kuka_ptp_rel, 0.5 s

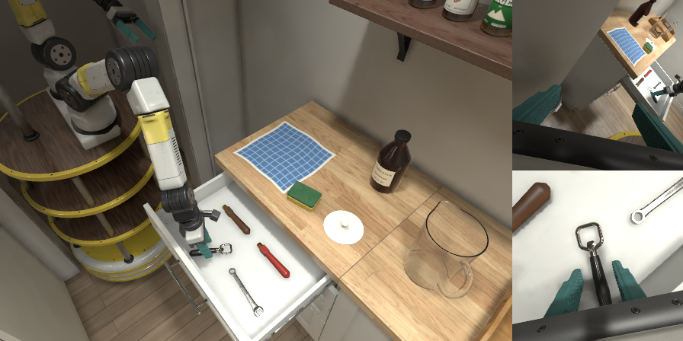R joints 70 46 -23 96 48 30 84, 146 -739 36, 12 -14 -98, -50 -86 6, 46. L joints 13 -6 -1 145 62 55 77, 399 34 363, 26 -78 -57, -76 -53 38, 110. Camera -47 -1268 1018, 40 53 -75, 78 -63 -2

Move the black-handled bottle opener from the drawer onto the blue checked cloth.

R: PTP_REL {A1 0.77, A2 1.75, A3 1.12, A4 -0.72, A5 1.04, A6 -1.17, A7 -0.95}
